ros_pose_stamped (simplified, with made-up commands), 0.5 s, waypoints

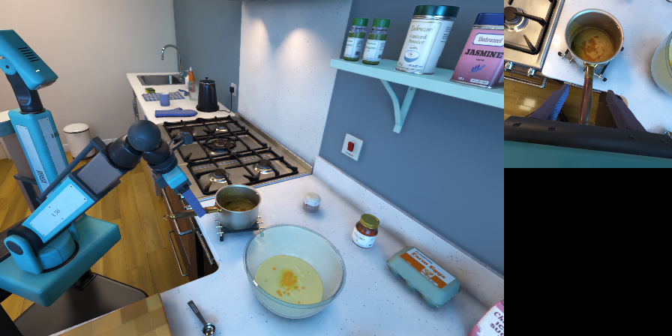R 581 123 136, 26 32 -91, 78 -62 0, 83. Camera 904 -424 627, -23 84 -50, 95 30 6
pose: {position: {x: 0.5813, y: 0.1234, z: 0.1358}, orientation: {x: -0.880, y: -0.424, z: -0.192, w: 0.092}}
gripper: {position: 0.0832}

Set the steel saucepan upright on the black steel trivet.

pose: {position: {x: 0.5791, y: 0.1212, z: 0.1393}, orientation: {x: -0.881, y: -0.425, z: -0.189, w: 0.091}}
